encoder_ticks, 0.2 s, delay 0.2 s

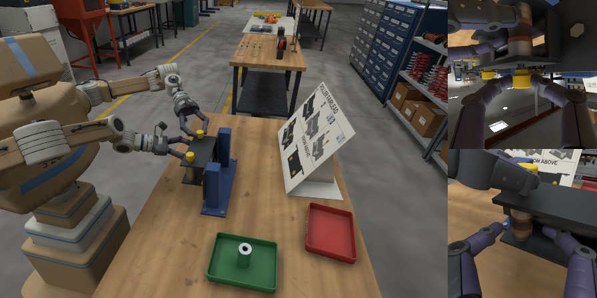R joints 120 -7 -111 91 -42 -47 -112, 569 98 102, 87 41 -28, 42 -91 0, 54, tips 0 -35 146, 0 35 146. L joints 98 40 -64 96 -52 -6 7, 588 112 167, 62 -66 -42, 73 68 0, 19, tips 0 17 145, 0 -18 146. Torso joints 321. Base. Camera 816 -610 627, -16 80 -57, 98 21 3
3415,1969,787,3081,1569,1514,772,54,0,-35,146,0,35,146,3165,2507,1315,3140,1455,1985,2130,19,0,17,145,0,-18,146,321,0,0,2048

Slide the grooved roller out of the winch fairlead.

3409,1955,769,3028,1615,1543,734,39,0,-27,146,0,28,146,3247,2477,1333,3082,1391,2025,2154,4,0,-9,132,0,19,125,322,0,0,2048
